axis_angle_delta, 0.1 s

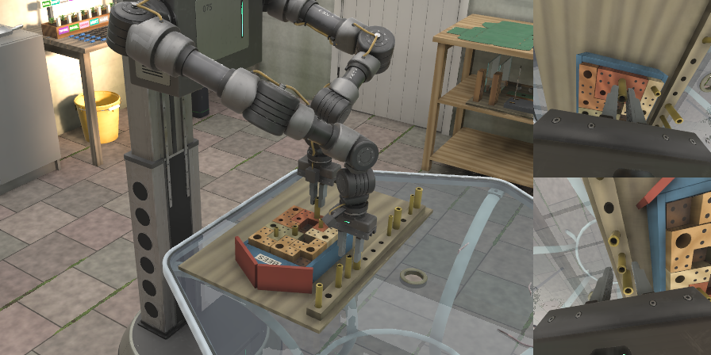R 571 -63 824, 0 0 -100, -100 2 0, 34. L 403 58 863, 0 0 -100, 100 -2 0, 15. Base. Camera 1184 -1312 1772, -50 72 -47, 82 57 1

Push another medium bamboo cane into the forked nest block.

right position: 0.0 0.0 -0.9; rotation: 0.01 -0.41 -0.91 0.2
left position: 0.0 0.0 -2.5; rotation: -0.49 -0.77 -0.39 0.1; gripper: 0.0
base: 0.0 0.0 0.0
